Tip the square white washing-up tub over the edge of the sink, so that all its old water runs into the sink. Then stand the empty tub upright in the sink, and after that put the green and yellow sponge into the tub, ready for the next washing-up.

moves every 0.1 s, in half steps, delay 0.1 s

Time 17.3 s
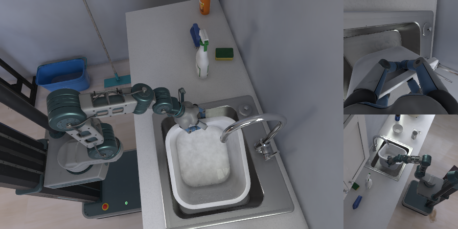C563 R514711339554584499559461429004t500494656i512500657m500517656r484500657e419623323

R496578500473498494500t496521486i485502491m492461467r541501465
R496572502479496496500t496522486i485502491m492461467r541501465
R498566505483494496500t496522486i485502492m492461467r541501465
R497560508489492496500t496522486i485502492m492461467r541501465
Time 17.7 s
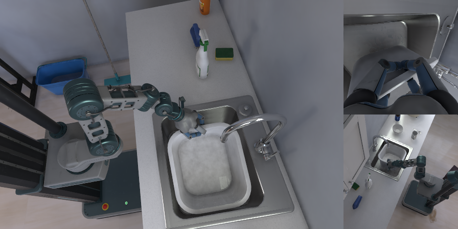C563 R514725339556582490559452435004t500494656i512500657m500517656r484500657e426625329

R493556510495490498500t496521486i485502492m492461468r541501465
R495550509499490498500t496521486i484502491m492460466r540501465
R496548506502492499500t496521486i482502490m492461466r540501465
R495542504504494498500t496520487i481502490m492461467r540501466
